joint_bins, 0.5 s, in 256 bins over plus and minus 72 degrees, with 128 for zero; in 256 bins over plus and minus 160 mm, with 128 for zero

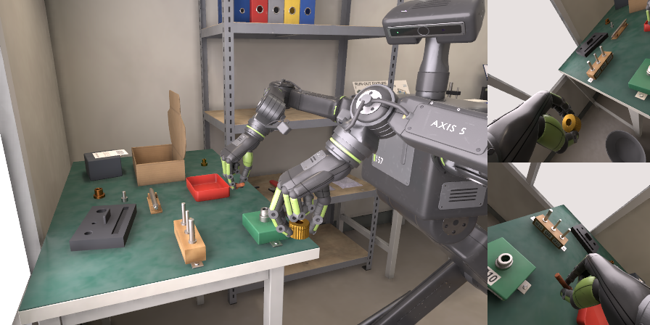R joints 102 50 -96 124 -115 72 -119, 455 -139 85, 1 -6 -100, 95 30 -1, 0, tips 15 36 124, 16 57 126, 7 44 66, -10 41 59, -22 40 53. L joints 115 71 -95 134 78 -76 56, 399 231 144, 0 -1 -100, -99 16 0, 25, tips 15 -27 124, 23 -68 125, 6 -66 125, -11 -43 56, -22 -42 51. Torso joints 306. Base. Camera 574 732 417, -15 -94 -29, -99 16 0

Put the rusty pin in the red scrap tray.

131 138 120 118 121 129 108 0 128 128 128 128 128 128 128 128 128 128 128 128 128 128 128 128 128 128 128 128 128 128 27 128 128 128 128 128 128 128 128 128 128 128 128 128 128 128 128 128 128 128
